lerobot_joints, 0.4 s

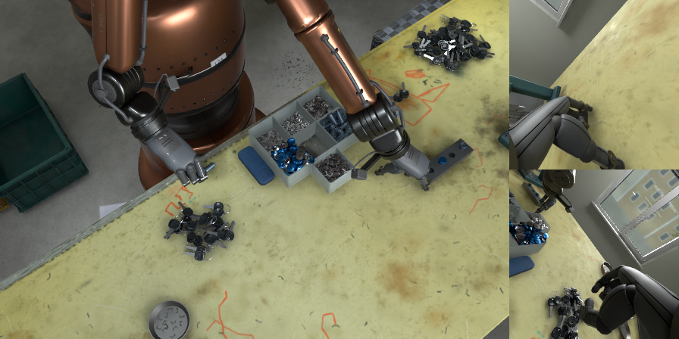R joints -41 59 -53 128 -35 -46 36, 482 -123 136, 14 5 -99, 95 27 15, 5, tips 14 27 91, 15 52 92, 5 37 62, -9 34 56. L joints -14 84 -45 63 -11 21 60, 634 261 12, -12 4 -99, -74 -67 7, 61, tips 13 11 103, 12 -90 103, 5 -36 62, -9 -34 55. Torso joints 147. Camera 918 -171 913, -44 17 -88, 46 89 -6
{"right_j1.pos": -40.6, "right_j2.pos": 58.9, "right_j3.pos": -52.9, "right_j4.pos": 128.1, "right_j5.pos": -34.8, "right_j6.pos": -46.3, "right_j7.pos": 36.0, "right_grip.pos": 6, "right_thumb_x.pos": 14.5, "right_thumb_y.pos": 26.8, "right_thumb_z.pos": 90.6, "right_index_x.pos": 14.8, "right_index_y.pos": 52.2, "right_index_z.pos": 91.9, "right_middle_x.pos": 5.5, "right_middle_y.pos": 36.5, "right_middle_z.pos": 62.3, "right_ring_x.pos": -8.5, "right_ring_y.pos": 33.7, "right_ring_z.pos": 55.5, "left_j1.pos": -13.6, "left_j2.pos": 84.4, "left_j3.pos": -45.2, "left_j4.pos": 62.9, "left_j5.pos": -11.1, "left_j6.pos": 21.0, "left_j7.pos": 59.7, "left_grip.pos": 76, "left_thumb_x.pos": 12.6, "left_thumb_y.pos": 10.6, "left_thumb_z.pos": 103.0, "left_index_x.pos": 12.4, "left_index_y.pos": -90.1, "left_index_z.pos": 103.4, "left_middle_x.pos": 5.2, "left_middle_y.pos": -36.3, "left_middle_z.pos": 62.3, "left_ring_x.pos": -8.7, "left_ring_y.pos": -34.1, "left_ring_z.pos": 55.3, "t1.pos": 146.8}

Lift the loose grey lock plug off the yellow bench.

{"right_j1.pos": -40.5, "right_j2.pos": 58.9, "right_j3.pos": -52.9, "right_j4.pos": 128.0, "right_j5.pos": -34.9, "right_j6.pos": -46.2, "right_j7.pos": 36.1, "right_grip.pos": 7, "right_thumb_x.pos": 14.6, "right_thumb_y.pos": 27.0, "right_thumb_z.pos": 90.5, "right_index_x.pos": 14.6, "right_index_y.pos": 51.9, "right_index_z.pos": 91.7, "right_middle_x.pos": 5.4, "right_middle_y.pos": 36.5, "right_middle_z.pos": 62.4, "right_ring_x.pos": -8.6, "right_ring_y.pos": 33.7, "right_ring_z.pos": 55.6, "left_j1.pos": -14.3, "left_j2.pos": 85.7, "left_j3.pos": -45.1, "left_j4.pos": 60.7, "left_j5.pos": -10.6, "left_j6.pos": 23.0, "left_j7.pos": 60.4, "left_grip.pos": 75, "left_thumb_x.pos": 12.6, "left_thumb_y.pos": 10.9, "left_thumb_z.pos": 103.8, "left_index_x.pos": 13.7, "left_index_y.pos": -86.7, "left_index_z.pos": 104.5, "left_middle_x.pos": 5.2, "left_middle_y.pos": -36.3, "left_middle_z.pos": 62.4, "left_ring_x.pos": -8.7, "left_ring_y.pos": -34.1, "left_ring_z.pos": 55.4, "t1.pos": 146.7}
